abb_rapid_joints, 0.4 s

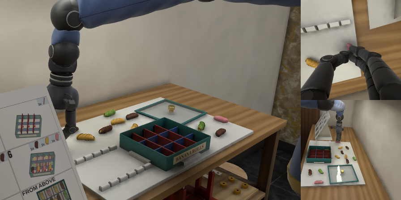R joints 90 3 -104 79 -68 2 90, 796 207 47, 4 13 -99, 24 96 13, 0, tips 0 -4 176, 15 3 178, -15 4 178. Torso joints 662. Base. Camera -30 718 533, 63 -69 -34, -72 -69 5
MoveAbsJ [89.7,3.0,-104.0,78.7,-68.4,1.7,90.2], vmax, fine, tool0;
g_MoveTo 0.0;
Set_thumb [0.0,-3.9,176.0];
Set_index [15.2,3.5,178.0];
Set_middle [-15.2,3.9,177.7];
Set_torso [661.6];
Set_base [0.0,0.0,0.0];

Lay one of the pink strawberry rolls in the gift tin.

MoveAbsJ [93.9,8.5,-102.5,87.6,-70.7,3.8,89.8], vmax, fine, tool0;
Set_thumb [0.0,8.2,170.0];
Set_index [15.2,-6.9,173.3];
Set_middle [-15.2,-5.4,173.5];
Set_torso [665.0];
